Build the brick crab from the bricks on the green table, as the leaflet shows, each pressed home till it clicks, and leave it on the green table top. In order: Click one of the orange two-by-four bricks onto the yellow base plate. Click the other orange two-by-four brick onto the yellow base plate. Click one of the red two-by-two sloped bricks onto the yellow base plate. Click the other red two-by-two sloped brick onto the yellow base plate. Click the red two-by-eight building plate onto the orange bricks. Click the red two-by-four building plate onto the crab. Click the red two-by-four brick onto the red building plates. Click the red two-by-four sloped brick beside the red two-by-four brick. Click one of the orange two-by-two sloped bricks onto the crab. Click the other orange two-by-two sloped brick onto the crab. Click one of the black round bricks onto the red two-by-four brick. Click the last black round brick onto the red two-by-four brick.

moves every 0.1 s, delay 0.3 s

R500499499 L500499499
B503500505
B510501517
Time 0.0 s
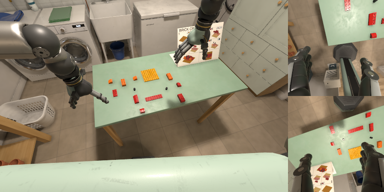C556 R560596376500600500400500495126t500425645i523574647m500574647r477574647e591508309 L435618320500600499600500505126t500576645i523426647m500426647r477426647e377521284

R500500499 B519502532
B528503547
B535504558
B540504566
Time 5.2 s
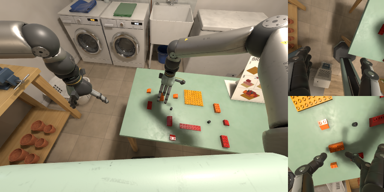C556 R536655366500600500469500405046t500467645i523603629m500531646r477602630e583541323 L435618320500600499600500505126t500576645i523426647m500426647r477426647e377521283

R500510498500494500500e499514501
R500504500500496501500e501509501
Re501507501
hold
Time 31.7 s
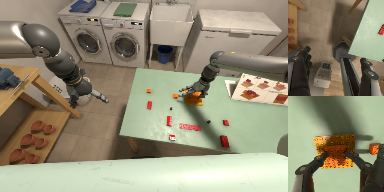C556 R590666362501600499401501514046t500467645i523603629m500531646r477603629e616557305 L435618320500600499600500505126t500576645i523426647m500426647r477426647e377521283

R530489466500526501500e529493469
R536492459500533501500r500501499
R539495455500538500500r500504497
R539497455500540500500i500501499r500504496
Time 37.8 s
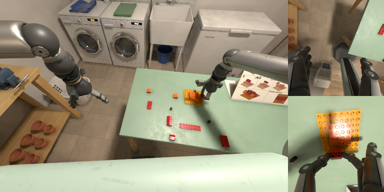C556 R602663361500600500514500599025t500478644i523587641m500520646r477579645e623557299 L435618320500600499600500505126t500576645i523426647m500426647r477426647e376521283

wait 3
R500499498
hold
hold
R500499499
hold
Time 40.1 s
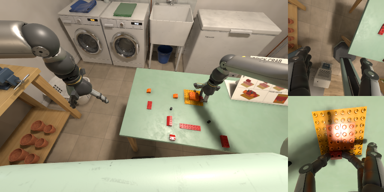C556 R602670361500600500514500599025t500478644i523587641m500520646r477579645e621560300 L435618320500600499600500505126t500576645i523426647m500426647r477426647e377521283

hold
R498499499
R498500499
R498501499
R499501499
R499503499
R500505499
R500506499
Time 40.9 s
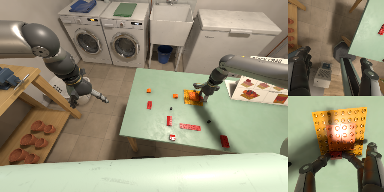C556 R601670361500600500514500599025t500478644i523587641m500520646r477579645e621560300 L435618320500600499600500505126t500576645i523426647m500426647r477426647e377521283

R501508499
hold
hold
R501508499
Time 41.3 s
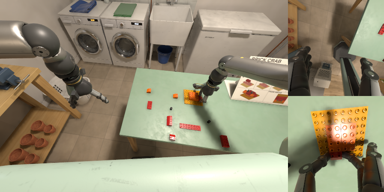C556 R601671361500600500514500599024t500478644i523587641m500521645r477579645e621561301 L435618320500600499600500505126t500576645i523426647m500426647r477426647e377521284

R501509499
hold
hold
hold
R501505499
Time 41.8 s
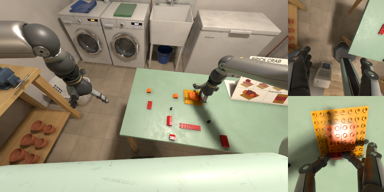C556 R601671362500600500514500599024t500478643i523587641m500521645r477579645e621562302 L435618320500600499600500505126t500576645i523426647m500426647r477426647e377521285

R501502499
hold
hold
hold
hold
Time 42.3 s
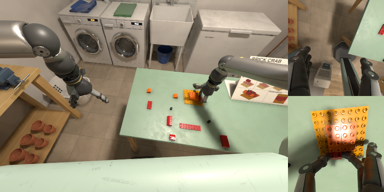C556 R601671361500600500514500599024t500478643i523587641m500520645r477579645e621561301 L435618320500600499600500505126t500576645i523426647m500426647r477426647e377521284

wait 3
R500501499
hold
R501501500
R501499500
R501500499
R501499497
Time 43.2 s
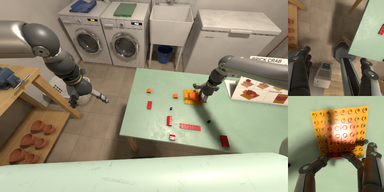C556 R601671361500600500514500599024t500478643i523587641m500521645r477579645e621561300 L435618320500600499600500505126t500576645i523426647m500426647r477426647e377521284

R500498496
R499500497
R498501499
R499502499
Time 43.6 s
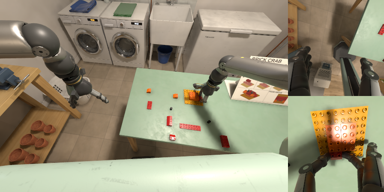C556 R601671361500600500514500599025t500478644i523587641m500521646r477579645e621561300 L435618320500600499600500505126t500576645i523426647m500426647r477426647e377521283

R499503499
R498503500
R498502500
R497501500
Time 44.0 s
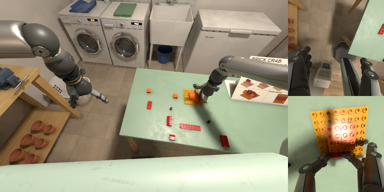C556 R601671361500600500514500599025t500478643i523587641m500521646r477579645e621561300 L435618320500600499600500505126t500576645i523426647m500426647r477426647e377521284

hold
R497500500
R497499500
R499500500
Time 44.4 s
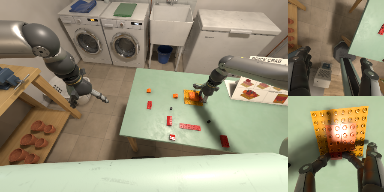C556 R601671361500600500514500599025t500478644i523587641m500521646r477579645e621562300 L435618320500600499600500505126t500576645i523426647m500426647r477426647e377521284

R501499500
hold
R502500499
R501501499
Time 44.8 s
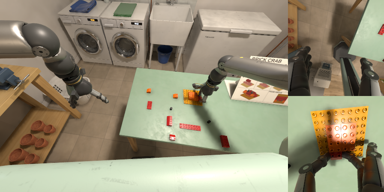C556 R600671361500600500514500599025t500478644i523587641m500521646r477579645e621561300 L435618320500600499600500505126t500576645i523426647m500426647r477426647e377521284

R501502498
hold
R500503498
R501502498
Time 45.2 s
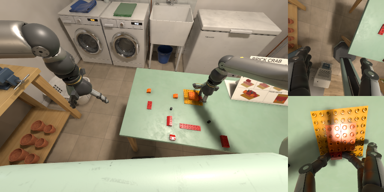C556 R601671362500600500514500599025t500478644i523587641m500521646r477579645e621562300 L435618320500600499600500505126t500576645i523426647m500426647r477426647e377521284

R502501498
R503501498
R503500497
R503499497
R502500497
R500502498
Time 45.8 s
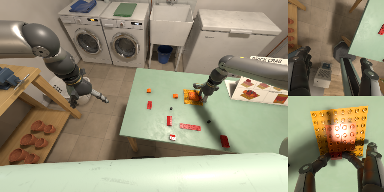C556 R601671362500600500514500599025t500478643i523587641m500521646r477579645e621562300 L435618320500600499600500505126t500576645i523426647m500426647r477426647e377521284

hold
R499502499
R498502499
R498501498
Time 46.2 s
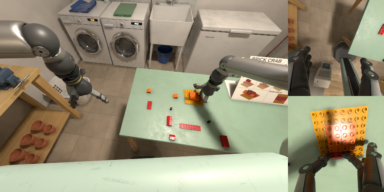C556 R602671361500600501514500599025t500478643i523587641m500521646r477579645e621562300 L435618320500600499600500505126t500576645i523426647m500426647r477426647e377521284

R498500498
R498500498
R498499497
R498499496
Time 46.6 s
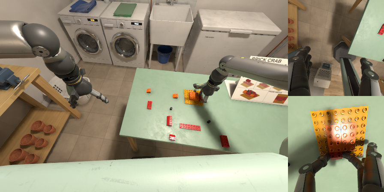C556 R602671361500600500514500599025t500478643i523587641m500521646r477579645e621562300 L435618320500600499600500505126t500576645i523426647m500426647r477426647e377521284

R498501498
hold
R499502500
R500502500
